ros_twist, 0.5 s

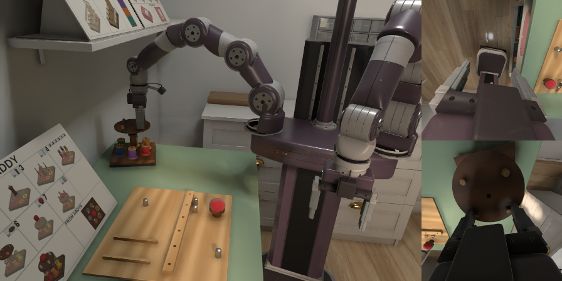R 53 -677 937, -1 0 -100, -87 -50 1, 82. L 410 55 955, 0 0 -100, 0 -100 0, 94. Base. Camera 1037 -24 1377, -86 -31 -41, -36 93 4

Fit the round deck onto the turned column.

right_twist: {linear: {x: 0.000, y: 0.000, z: -0.003}, angular: {x: 0.00, y: 0.00, z: 0.00}}
right_gripper: {position: 0.072}
left_twist: {linear: {x: 0.000, y: 0.000, z: 0.000}, angular: {x: 0.00, y: 0.00, z: 0.00}}
left_gripper: {position: 0.094}
cmd_vel: {linear: {x: 0.000, y: 0.000}, angular: {z: 0.000}}
